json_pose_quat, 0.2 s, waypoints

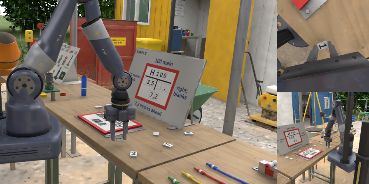R 383 -41 41, 0 0 -100, 100 -2 0, 35. Base. Camera 70 -1060 486, 34 91 -24, 94 -34 6
{"arm": {"position": [0.383, -0.041, 0.041], "rotation": [0.002, 0.715, 0.699, -0.001], "gripper": 0.035}, "base": [0.000, 0.000, 0.000]}

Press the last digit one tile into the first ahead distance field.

{"arm": {"position": [0.379, -0.010, 0.056], "rotation": [0.001, 0.715, 0.699, 0.000], "gripper": 0.000}, "base": [0.000, 0.001, 0.000]}
